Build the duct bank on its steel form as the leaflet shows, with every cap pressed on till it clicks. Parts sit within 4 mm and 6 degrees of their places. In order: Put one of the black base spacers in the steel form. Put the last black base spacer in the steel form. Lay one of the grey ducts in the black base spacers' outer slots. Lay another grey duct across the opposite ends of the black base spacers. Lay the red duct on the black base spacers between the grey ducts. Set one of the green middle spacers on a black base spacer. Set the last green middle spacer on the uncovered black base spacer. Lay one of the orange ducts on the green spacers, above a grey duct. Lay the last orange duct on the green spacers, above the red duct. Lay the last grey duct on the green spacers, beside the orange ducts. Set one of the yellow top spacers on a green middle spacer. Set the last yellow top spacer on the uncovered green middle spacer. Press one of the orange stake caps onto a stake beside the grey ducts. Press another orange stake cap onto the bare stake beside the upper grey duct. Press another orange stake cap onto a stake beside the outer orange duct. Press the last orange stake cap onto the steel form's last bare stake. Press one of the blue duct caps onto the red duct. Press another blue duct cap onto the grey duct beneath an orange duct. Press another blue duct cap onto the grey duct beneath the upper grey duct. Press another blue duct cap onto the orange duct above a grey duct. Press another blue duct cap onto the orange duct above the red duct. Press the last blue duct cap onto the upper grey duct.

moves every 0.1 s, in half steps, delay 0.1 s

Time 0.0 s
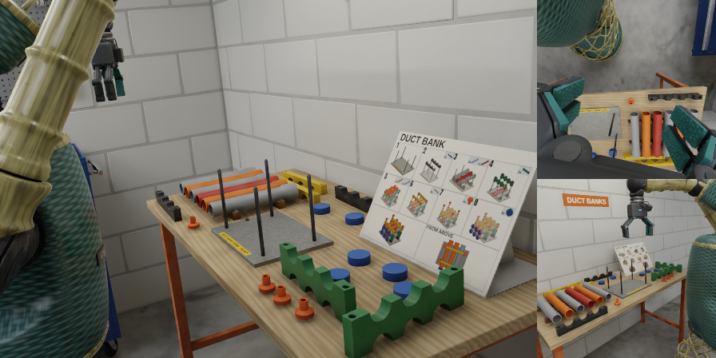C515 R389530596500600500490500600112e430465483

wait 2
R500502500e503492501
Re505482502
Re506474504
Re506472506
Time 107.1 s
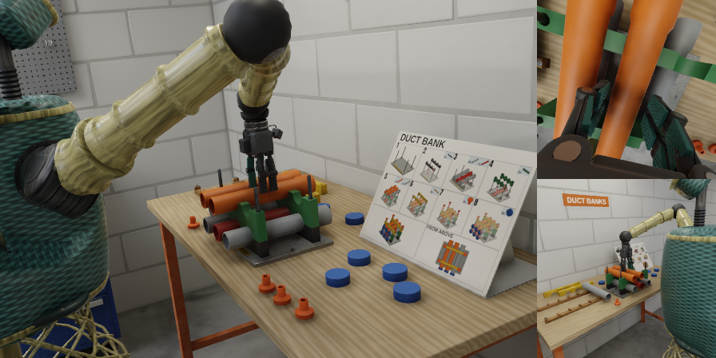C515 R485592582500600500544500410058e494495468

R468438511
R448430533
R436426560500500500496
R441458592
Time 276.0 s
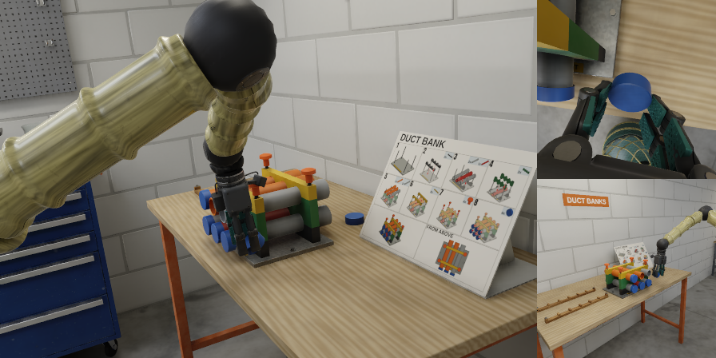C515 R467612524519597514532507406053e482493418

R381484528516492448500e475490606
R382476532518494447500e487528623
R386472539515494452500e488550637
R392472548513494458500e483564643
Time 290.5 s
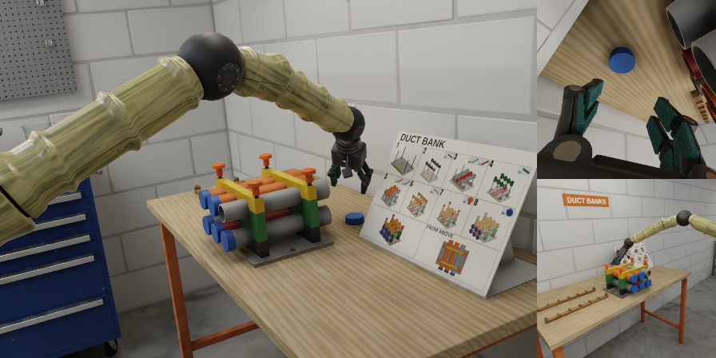C515 R546609593509584553409485539074e471513477

R499544504482488485500
R499526503489494491500
R498510501
hold
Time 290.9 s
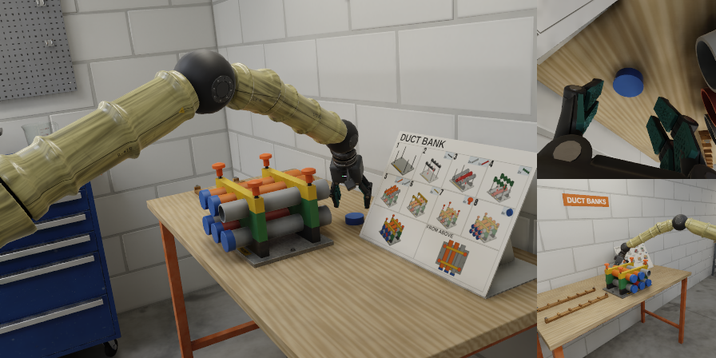C515 R546618593514589544405499532074e468518483

hold
R498500501
hold
hold
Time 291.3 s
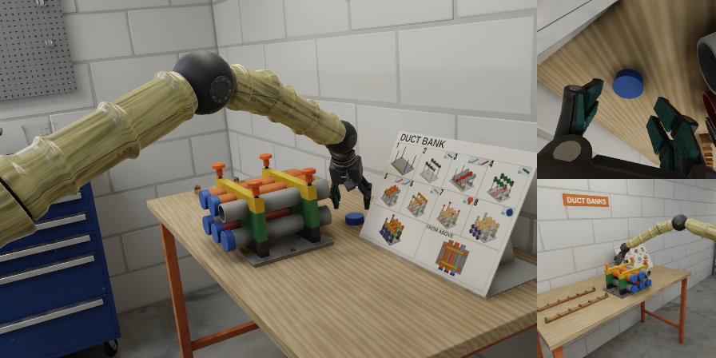C515 R546618593514589544405499533074e468518483

hold
R498498501
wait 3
R503516508499500498500
R508532516497498499500
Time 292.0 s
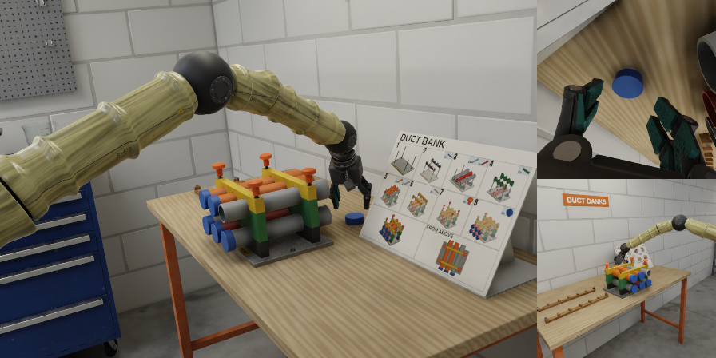C515 R547619594515589544406500533074e468519484

R508542523
R507542521
R505532515
R502518512
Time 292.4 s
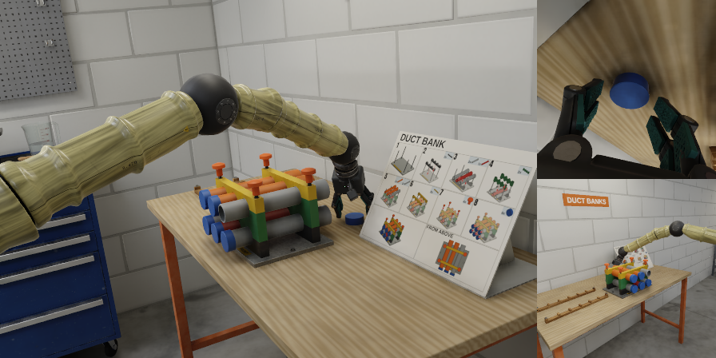C515 R548628598514589543405500532074e468530489

R500508506
hold
hold
R499498498500500500469
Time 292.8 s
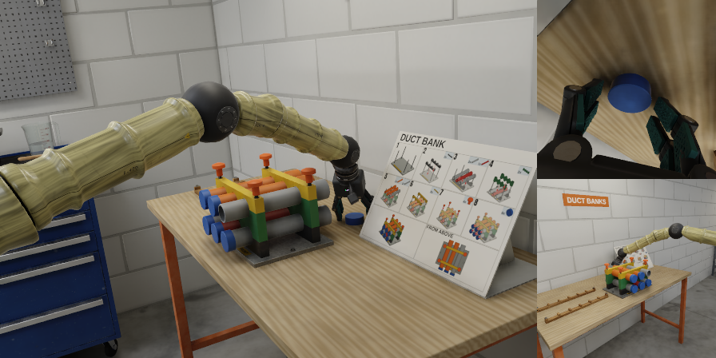C515 R548629599514589543405500532074e468532489

hold
hold
hold
hold
hold
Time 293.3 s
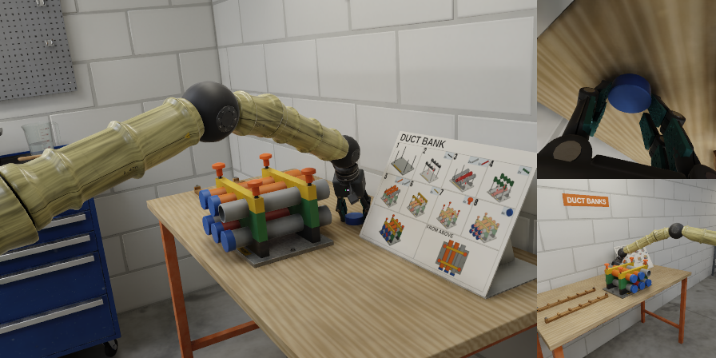C515 R548629599514589543405500532054e468532489

R496482493
R492466484
R493456479502502499500
R492456482503504503500
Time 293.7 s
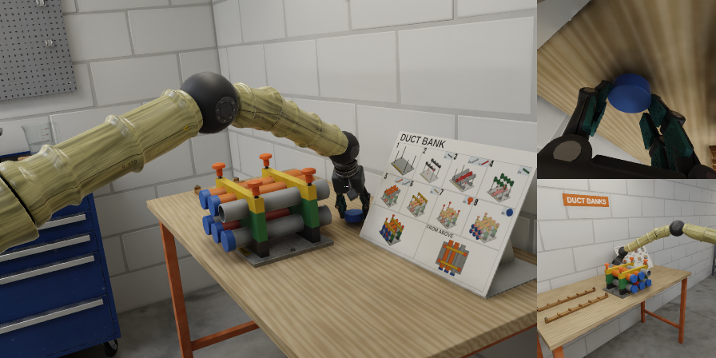C515 R548624596515589543405500533054e468524486

R494448489510516509500
R496436495518530517500
R496414493525540525500
R494396489530548532500
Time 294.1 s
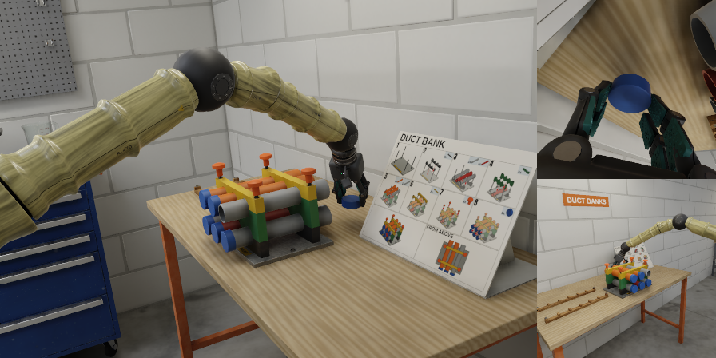C515 R547610594514584552415484550054e468512479

R491392486529550535500
R485396486529550536500
R473400482529550536500
R459404474527552537500
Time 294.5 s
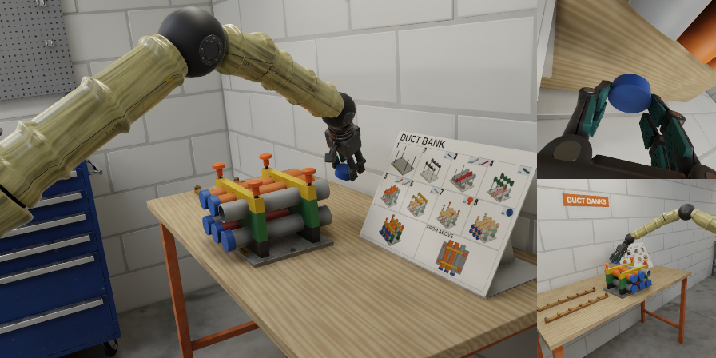C515 R544587591516575564448451570054e466495467

R445412468526552540500
R433426466524550540500
R423444461524550540500
R416460457524548540500
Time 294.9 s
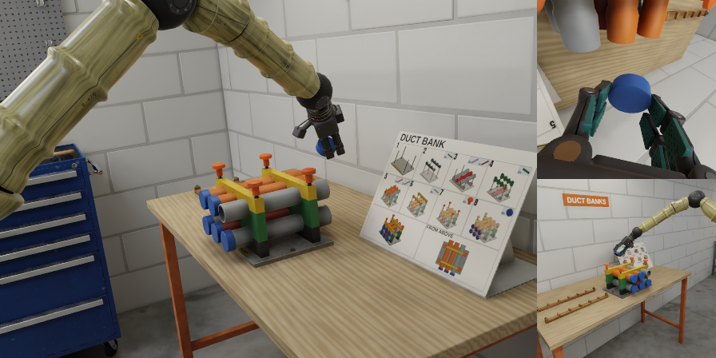C515 R530571583522567571496428569054e457475454

R409474455522550541500
R404484455522550541500
R400494456522550541500
R402500455521548542500
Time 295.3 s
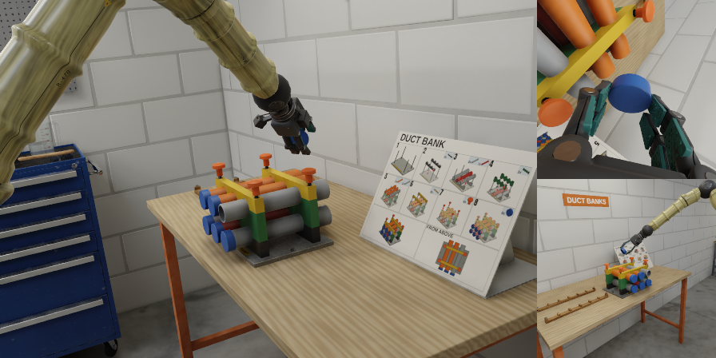C515 R509567573530562573542423547054e451463440

R400502454521550542500e506484430
R400500454522550539500e524500426
R397500453522552539500e529508435
R395500453522552539500e525510449
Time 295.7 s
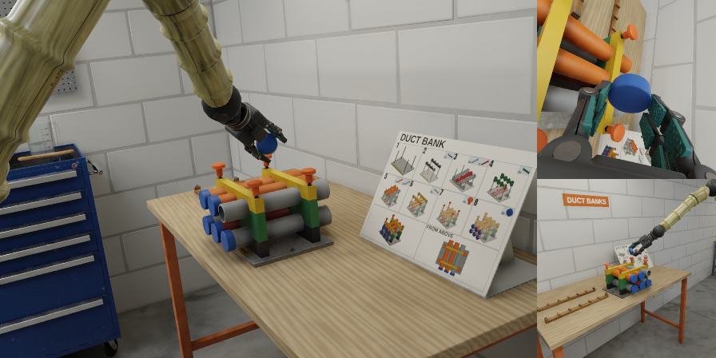C515 R487567562540560569576436511054e455462424

R393500452521552537500e512506468
R388500451522554535500e501498485
R386508450522556533500
R386522450522558533500
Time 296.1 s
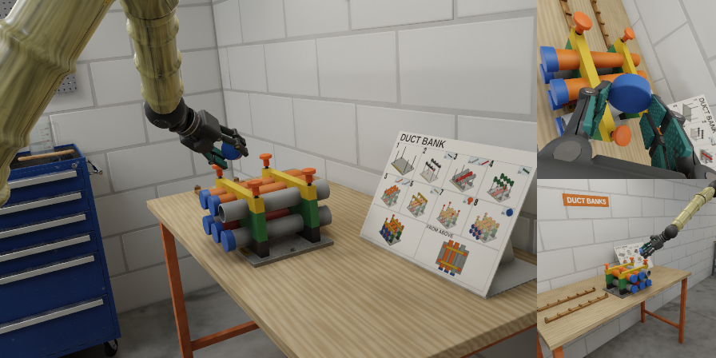C515 R463567550551561560586461467054e456462420

R398552455522556528500
R416584463523556524500
R452610483524554519500
R485622499523552518500
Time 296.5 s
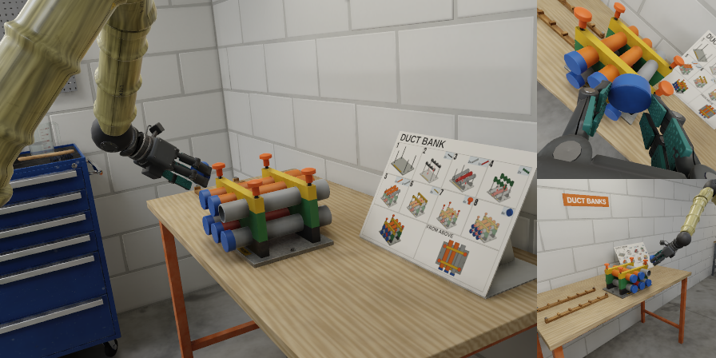C515 R445583542563562546568485428054e455466439

R504610507519544513500
R515584507515532507500
R513554506510522505500e505536553
R508530504507514502500e498520532
